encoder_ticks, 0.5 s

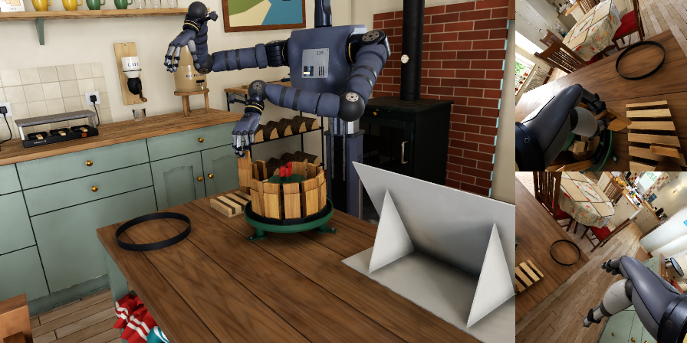R joints 80 56 -42 108 -111 103 -142, 531 -303 495, 0 0 -100, 100 0 0, 96, tips 15 -12 123, 21 106 124, 4 106 125, -13 107 122, -28 104 102. L joints 57 11 -66 90 21 -94 72, 586 0 210, 0 -1 -100, -98 -18 0, 7, tips 15 -35 124, 24 -57 125, 7 -57 126, -9 -41 57, -21 -41 52. Torso joints 790. Base. Camera 1550 895 560, -72 -63 -30, -64 77 -7
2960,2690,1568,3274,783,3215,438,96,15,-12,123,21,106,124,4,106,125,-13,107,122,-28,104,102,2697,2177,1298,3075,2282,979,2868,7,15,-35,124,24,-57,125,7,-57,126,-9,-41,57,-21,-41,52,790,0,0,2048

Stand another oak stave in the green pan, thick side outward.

2960,2690,1568,3274,783,3215,438,96,15,-12,123,21,106,124,4,106,125,-13,107,122,-28,104,102,2659,2243,1354,3182,2245,794,3015,0,17,-50,119,22,-50,122,6,-49,123,-10,-42,57,-21,-41,52,789,0,0,2048
